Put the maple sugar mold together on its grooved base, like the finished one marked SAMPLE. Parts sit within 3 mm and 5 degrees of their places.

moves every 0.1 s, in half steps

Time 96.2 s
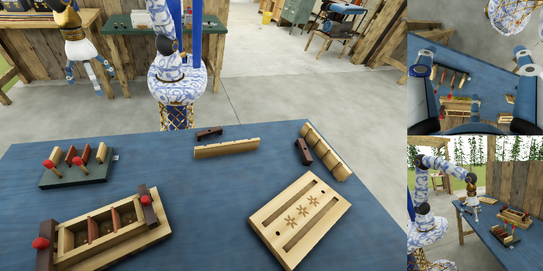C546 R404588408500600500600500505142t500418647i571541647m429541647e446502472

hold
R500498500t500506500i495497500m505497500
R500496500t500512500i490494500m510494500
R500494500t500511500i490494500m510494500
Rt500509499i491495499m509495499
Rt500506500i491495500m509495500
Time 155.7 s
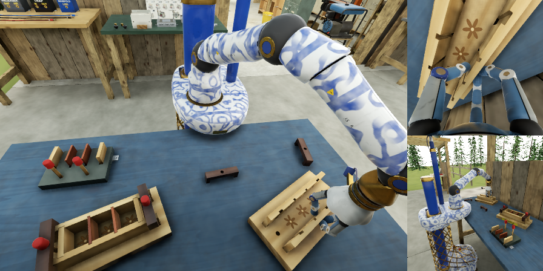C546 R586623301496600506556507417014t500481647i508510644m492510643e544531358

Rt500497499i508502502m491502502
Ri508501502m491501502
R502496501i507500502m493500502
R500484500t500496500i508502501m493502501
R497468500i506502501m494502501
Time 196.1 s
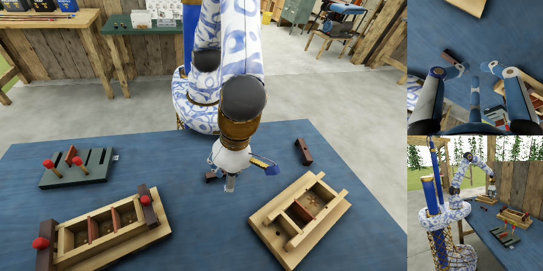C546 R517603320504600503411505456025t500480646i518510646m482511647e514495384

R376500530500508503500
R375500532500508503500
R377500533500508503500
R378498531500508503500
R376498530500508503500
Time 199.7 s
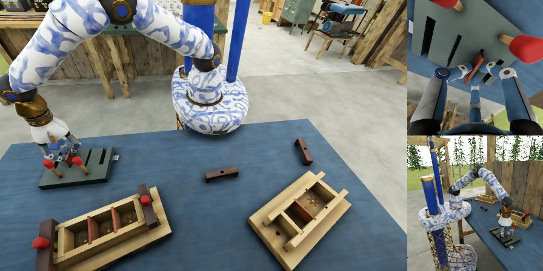C546 R389626354500600500401500483014t500486647i514508647m487508647e453521379

Rt500505500i495497500m505497500
Rt500501499m502498499
Rt500508495i491494494m509494494
Rt500515491i484490488m516489488
R500496500
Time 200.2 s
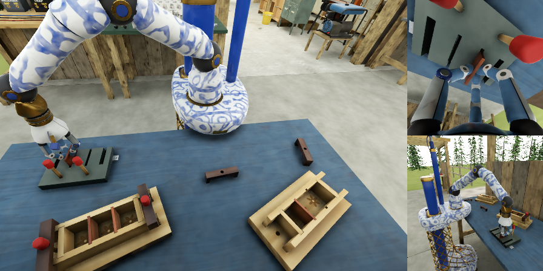C546 R389626354500600500401500483002t500488646i506505644m494505644e453521379

R500484500t500516491i488490491m512490491
R500468500t500518490i487489490m514488489
R502446501t500519489i486488489m515487488
R506422499500496500500
R521404495500488500500t500518490i483489488m517488487
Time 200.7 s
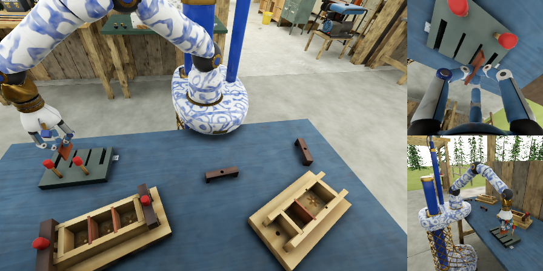C546 R390612354500600500402500480002t500489646i506505644m494505644e457515381

R540396492502480501500i484489488
R565408487503466500500
R589426482501454498500
R605452479501446498500t500516490
R617474477501440498500
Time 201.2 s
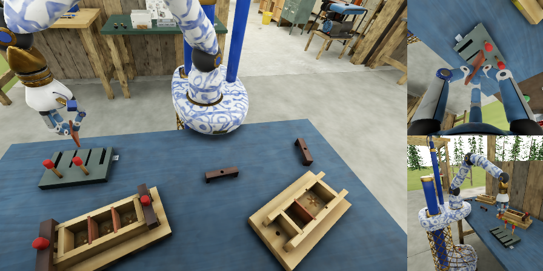C546 R413592350499600500417499444002t500489646i506506644m495506644e474499389

R622488476501438498500t500516491i485489489m516488488
R625496475502436497500
R623500474502436497500i484489488
R623502474501436498500
R624500477501436498500i485489488
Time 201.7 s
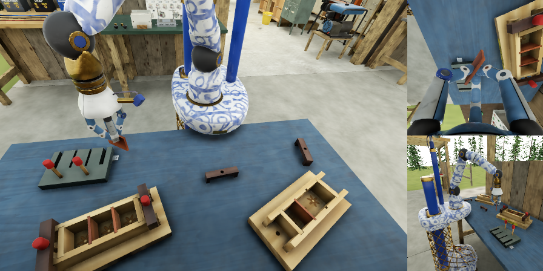C546 R446591343499600500465500406002t500489646i506506644m495506644e490490397

R624500477502436497500
R622500476500438497500
R622500476500438497500
R624500477501436498500
R622500476501436498500
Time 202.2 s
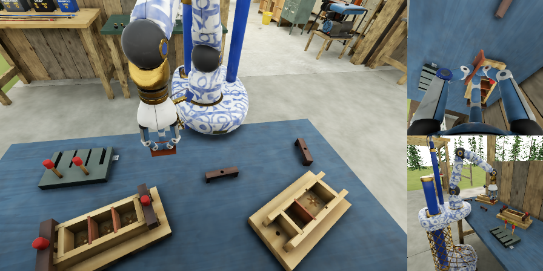C546 R480591336499600501525501403002t500489646i506506644m495506644e499487402

R622500476501436496500
R622500476501438496500
R622500476500438497500
R621500477500438497500
R621500477500438497500
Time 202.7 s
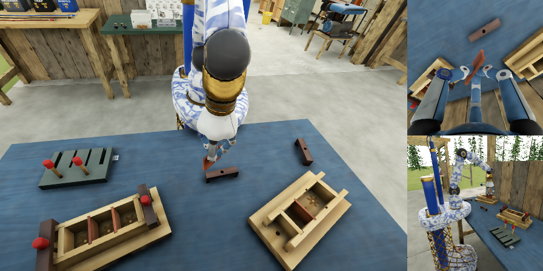C546 R514591329500600501576501435002t500489646i506506644m495506644e505488399

R622500476500438497500
R622500476500438497500e514516456
R621500477500438497500
R619500476500438497500
R619500476500438497500
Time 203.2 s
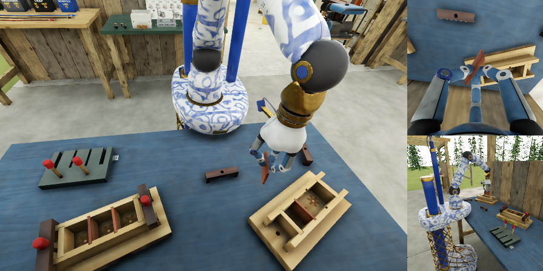C546 R548591322500600502600500490002t500489646i506506644m495506644e511493386

R622502476498438496500
R619502476498438496500
R615502478500438497500
R610506479500444497500
R589524482498456496500
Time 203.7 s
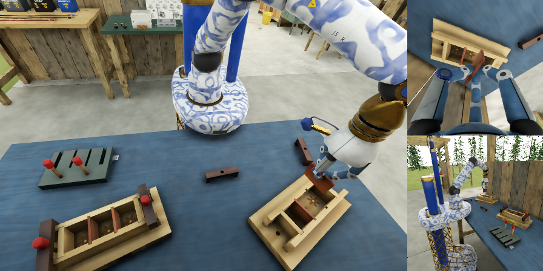C546 R580592316500600503589499546002t500489646i506506644m495506644e523505371

R562540488498468496500
R532544493498482499500
R512544496498492499500
R502538497
R498528499
